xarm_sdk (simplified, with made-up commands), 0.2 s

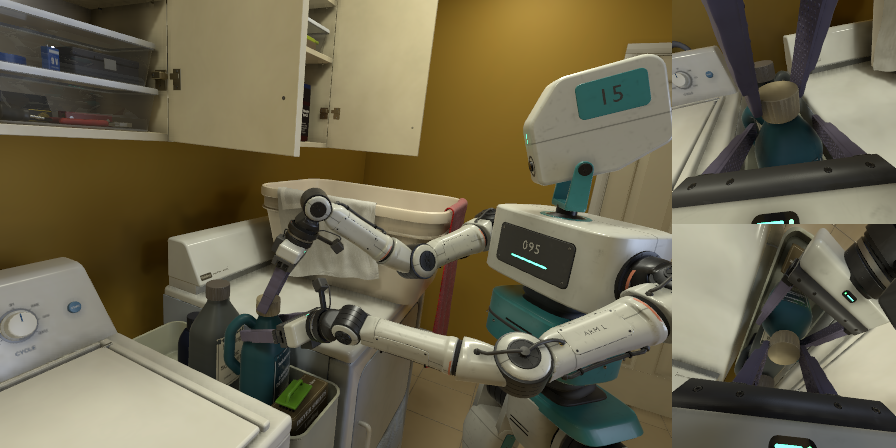R 693 -184 130, 33 -16 -93, 44 90 0, 54. L 697 -191 62, 54 -75 -38, -82 -58 0, 103. Camera 813 627 510, -31 -93 -22, -95 30 8
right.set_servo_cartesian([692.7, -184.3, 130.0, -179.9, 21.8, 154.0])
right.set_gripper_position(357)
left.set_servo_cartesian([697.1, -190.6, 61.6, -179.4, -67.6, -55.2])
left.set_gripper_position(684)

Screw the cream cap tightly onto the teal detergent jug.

right.set_servo_cartesian([694.0, -184.2, 128.0, -179.9, 21.8, 154.1])
right.set_gripper_position(502)
left.set_servo_cartesian([697.6, -190.1, 58.7, -179.8, -67.3, -54.9])
left.set_gripper_position(763)
